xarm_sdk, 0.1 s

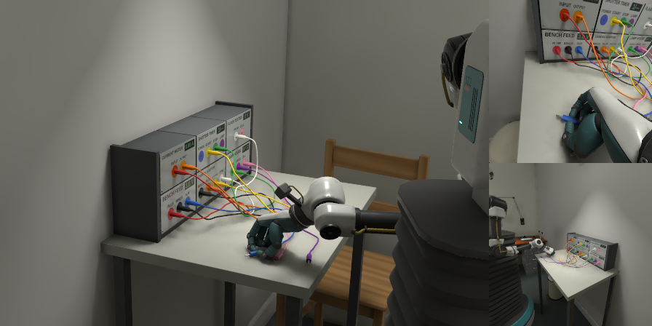R 400 -312 -3, 42 24 -88, 54 -84 2, 0, tips 18 35 106, 19 56 107, 7 44 65, -10 41 58, -21 40 52. Base. Camera 393 963 621, 3 -95 -30, -100 -4 2
arm.set_servo_cartesian([400.3, -312.2, -2.9, 178.7, -28.9, 33.2])
arm.set_gripper_position(0)
arm.move_thumb(18.1, 34.9, 105.6)
arm.move_index(18.7, 55.7, 107.5)
arm.move_middle(6.8, 43.9, 64.5)
arm.move_ring(-10.1, 40.8, 57.5)
arm.move_little(-21.3, 40.4, 52.1)
base.move(0.0, 0.0, 0.0)

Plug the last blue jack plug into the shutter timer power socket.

arm.set_servo_cartesian([401.4, -313.9, 13.9, 178.6, -28.5, 30.2])
arm.set_gripper_position(3)
arm.move_thumb(18.1, 42.9, 102.6)
arm.move_index(19.7, 47.7, 103.5)
arm.move_middle(6.8, 44.6, 63.7)
arm.move_ring(-10.4, 41.1, 57.1)
arm.move_little(-21.0, 40.7, 51.6)
base.move(0.2, -0.1, 0.0)
